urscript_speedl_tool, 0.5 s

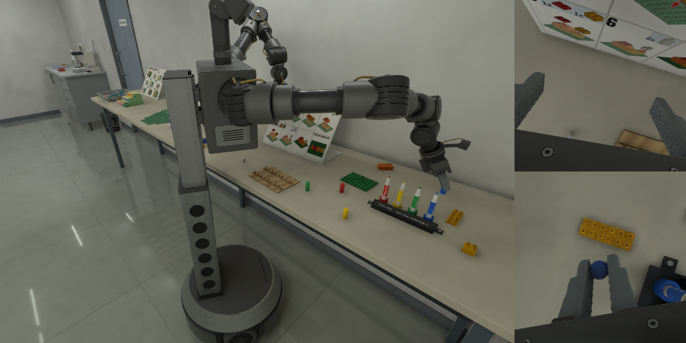R 625 482 758, 49 86 -14, -29 0 -96, 16. L 100 408 1372, -1 100 -1, 74 0 -67, 110. Base. Camera 606, -1 48 88, 100 2 0

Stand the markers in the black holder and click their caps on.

speedl(in_tool([-0.011, 0.129, -0.137, 0.00, 0.00, 0.00]), a=5) # right
rq_move(254) # right
speedl(in_tool([0.000, 0.000, 0.000, 0.00, 0.00, 0.00]), a=5) # left
rq_move(0) # left
set_base([0.000, 0.000, 0.000])
